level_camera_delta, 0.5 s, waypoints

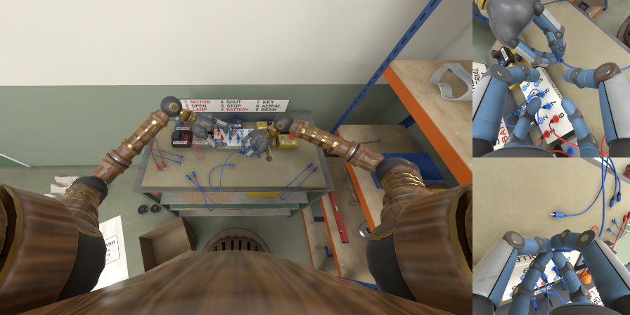R 56 790 486, -52 86 -1, -73 -44 53, 8, tips 0 -12 174, 16 -4 176, -3 16 176, -9 0 173. L -60 683 508, 70 71 -1, 0 -1 -100, 58, tips 0 39 179, 39 0 179, 0 -39 179, -39 0 179. Base. Head 0 60. Camera 918, 0 87 50, 100 0 0

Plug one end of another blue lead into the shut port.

R517481522485521528492t500501499i490504495m504491495r502500499 L546518501500499500501t500500500i500500500m500500500r500500500 B500500500 E501500
